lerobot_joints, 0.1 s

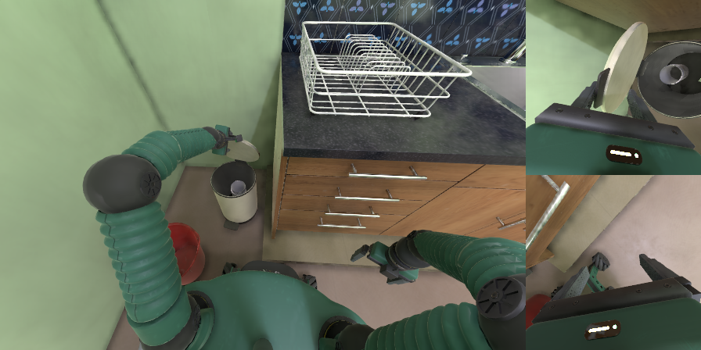R joints -1 5 -36 142 5 34 -13, 275 -344 430, 0 0 -100, -45 -89 0, 110. L joints 18 27 16 97 -33 11 -70, 697 255 562, 72 6 -69, -69 8 -72, 64. Torso joints 124. Base. Head 8 52. Camera 107 10 1104, 61 9 -79, 14 -99 0
{"right_j1.pos": -0.6, "right_j2.pos": 5.0, "right_j3.pos": -35.9, "right_j4.pos": 142.3, "right_j5.pos": 5.4, "right_j6.pos": 33.6, "right_j7.pos": -13.1, "right_grip.pos": 100, "left_j1.pos": 17.8, "left_j2.pos": 27.5, "left_j3.pos": 16.1, "left_j4.pos": 97.0, "left_j5.pos": -32.6, "left_j6.pos": 11.2, "left_j7.pos": -70.2, "left_grip.pos": 58, "t1.pos": 123.6, "forward.pos": 0.0, "left.pos": 0.0, "turn_left.pos": 0.0, "pan.pos": 8.1, "tilt.pos": 51.9}

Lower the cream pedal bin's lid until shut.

{"right_j1.pos": -0.6, "right_j2.pos": 5.0, "right_j3.pos": -35.9, "right_j4.pos": 142.3, "right_j5.pos": 5.4, "right_j6.pos": 33.6, "right_j7.pos": -13.2, "right_grip.pos": 100, "left_j1.pos": 13.6, "left_j2.pos": 21.2, "left_j3.pos": 8.6, "left_j4.pos": 109.0, "left_j5.pos": -34.4, "left_j6.pos": 3.4, "left_j7.pos": -66.0, "left_grip.pos": 62, "t1.pos": 123.7, "forward.pos": 0.3, "left.pos": 0.1, "turn_left.pos": 0.0, "pan.pos": 8.0, "tilt.pos": 51.9}
